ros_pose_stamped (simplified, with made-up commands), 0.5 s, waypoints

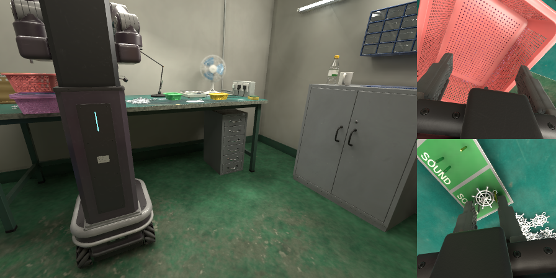R 500 -108 781, -1 0 -100, 92 -39 -1, 34. L 327 240 1013, -1 0 -100, 19 -98 0, 94. Base. Camera -1107 -64 963, 84 -43 -32, -45 -89 2
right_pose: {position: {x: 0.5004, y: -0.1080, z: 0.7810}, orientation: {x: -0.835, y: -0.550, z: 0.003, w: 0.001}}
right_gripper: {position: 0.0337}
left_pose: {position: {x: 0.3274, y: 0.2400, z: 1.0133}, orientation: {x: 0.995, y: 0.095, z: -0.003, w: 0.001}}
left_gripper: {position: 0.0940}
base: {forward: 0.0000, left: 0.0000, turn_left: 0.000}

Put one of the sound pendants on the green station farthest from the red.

right_pose: {position: {x: 0.5012, y: -0.1078, z: 0.7771}, orientation: {x: -0.835, y: -0.550, z: 0.002, w: 0.001}}
right_gripper: {position: 0.0279}
left_pose: {position: {x: 0.3275, y: 0.2399, z: 1.0133}, orientation: {x: 0.995, y: 0.095, z: -0.003, w: 0.001}}
base: {forward: 0.0001, left: 0.0001, turn_left: 0.000}
